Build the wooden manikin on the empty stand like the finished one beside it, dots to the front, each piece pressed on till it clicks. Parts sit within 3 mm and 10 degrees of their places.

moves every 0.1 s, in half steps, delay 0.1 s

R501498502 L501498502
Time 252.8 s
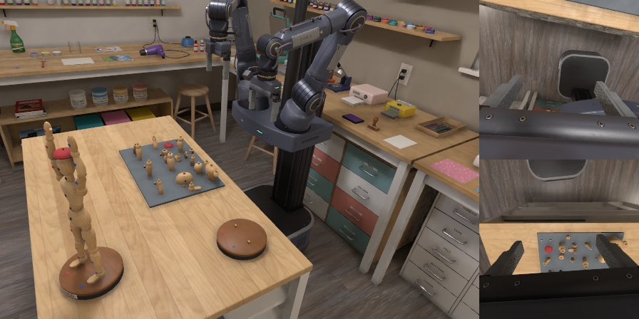C531 R486593575500600500559500419110e500528652 L529610523500600500441500581110e597529555

R501494502 L501494502
R501482502e500482500 L501482502e500482500
R501466502e500464500 L501466502e498464499
R501454502e500456500 L499454502e500456500
R499446502e500458500 L501446502e502458501
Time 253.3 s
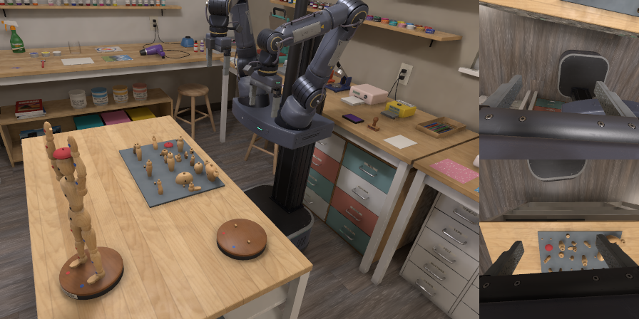C531 R486588575500600500559500419110e500524652 L529605523500600500441500581110e597526556

R499450502e500460500 L501450502e502460501
R501456502e500460500 L501456502e500460500
R501462502e500460500 L499460502e498460499
R501462502e500460500 L499462502e498460499
R501464502e500460500 L501464502e498460499
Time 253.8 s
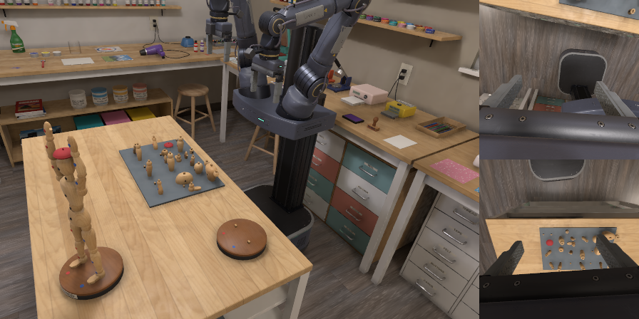C531 R486575575500600500559500419110e500512652 L529593523500600500441500581110e597514556

R501474502e498462499 L501474502e497462497
hold
hold
hold
hold
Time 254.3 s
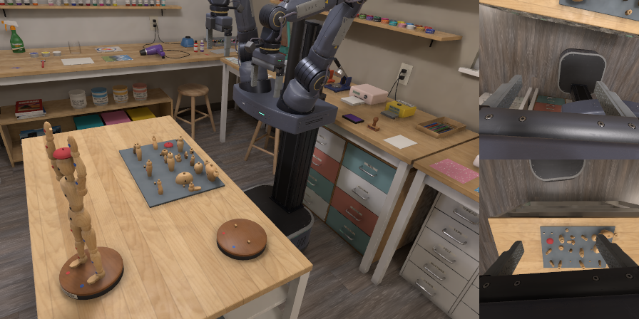C531 R486572575500600500559500419110e500505652 L529589523500600500441500581110e597507555

hold
R496492507500494500500 L506502508
R486490513500486500500 L515508513
R475500524500478500500 L525518522
R464514532500470500500 L533528530
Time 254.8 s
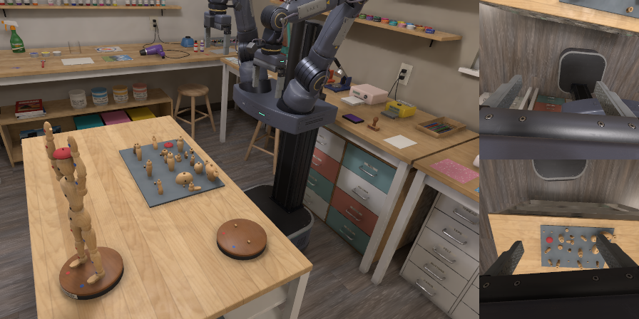C531 R484570577500600500564500424110e499506653 L531590524500600500441500581110e598507556

R462524533500464500500 L543538539
R464528532500462500500 L552544544
R465528530500462500500 L557548547
R467528528500464500500 L557548547
R470530525499464502500 L549542541
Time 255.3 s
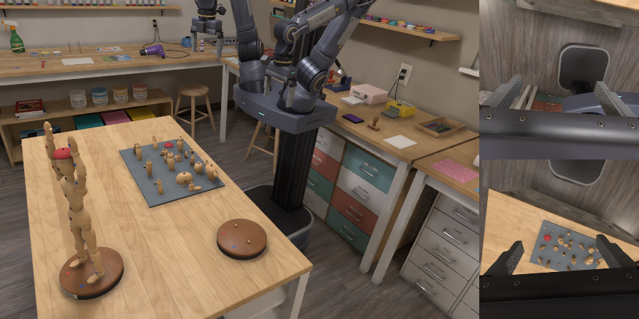C531 R473578585500600500586500450110e496506658 L544602535500600500441500581110e607508563

R473530524499464502500 L536532533
R473532524500462500500 L527520524
R473532524500462500500 L517512515
R473532524500464500500 L508506508
R473534522500464500500
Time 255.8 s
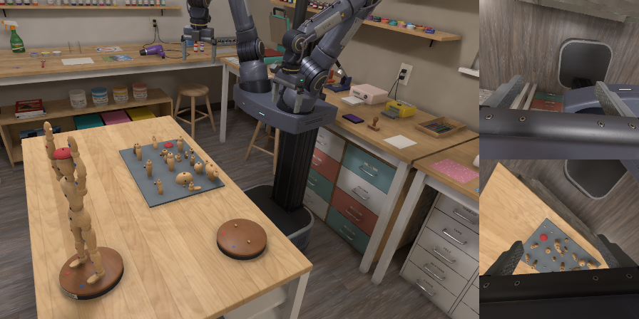C531 R465587591500600500599500483110e494507660 L552609542500600500441500581110e613509568

R475536522500464500500
R476538520500464500500
R478542521500462500500
R480544519499464502500
R483548516499464502500
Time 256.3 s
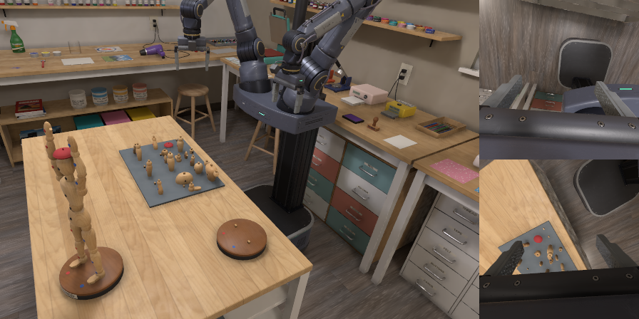C531 R458598596500600500598500518110e490508661 L552609542500600500441500581110e613509568

R486548513500466500500
R491544510500472500500
R496532505500482500500
R501516502500490500500
hold
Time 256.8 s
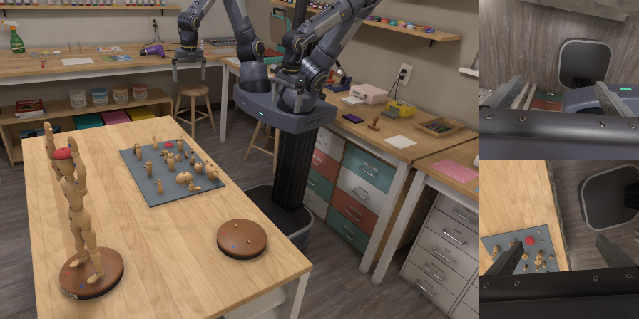C531 R455609598500600500591500542110e485510658 L552609542500600500441500581110e613509568

hold
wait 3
R501498502 L503498503
hold
R503498505
hold
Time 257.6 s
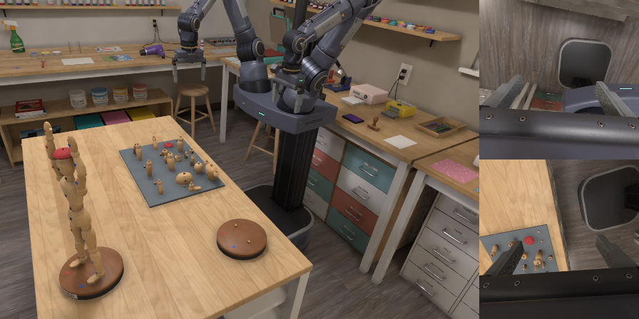C531 R455609598500600500590500543110e485510658 L552609542500600500441500581110e613510569

R501498502
hold
B501504500
B503510500
B505518500
